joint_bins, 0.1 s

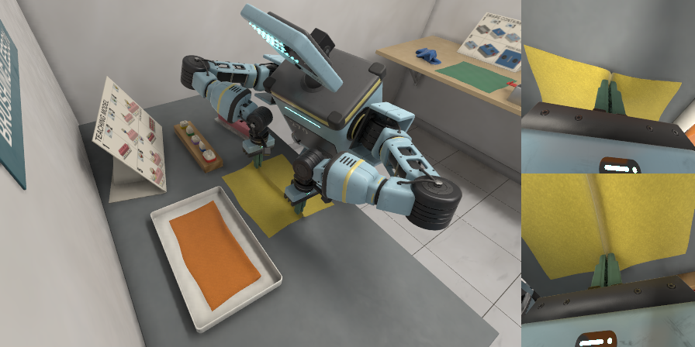R joints 137 23 -103 133 95 -76 28, 327 -61 29, 0 0 -100, 98 -18 0, 2. L joints 139 51 -108 136 -86 79 -17, 367 196 28, 0 0 -100, 98 -17 0, 3. Torso joints 323. Base. Camera 867 520 751, -50 -52 -70, -75 66 4

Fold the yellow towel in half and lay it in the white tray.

133 130 135 127 138 123 125 11 134 129 135 127 139 134 126 11 128 128 128 128
